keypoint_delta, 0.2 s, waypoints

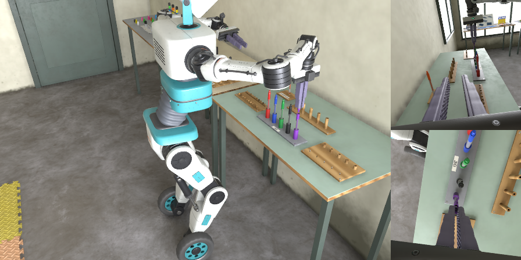R 399 712 1282, 0 100 0, 87 0 49, 6. L 225 648 1840, 51 24 -83, -85 0 -52, 26. Base. Camera 890, -2 54 84, 100 4 0

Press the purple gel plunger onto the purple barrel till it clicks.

R500511500505500503495500497 B500500500
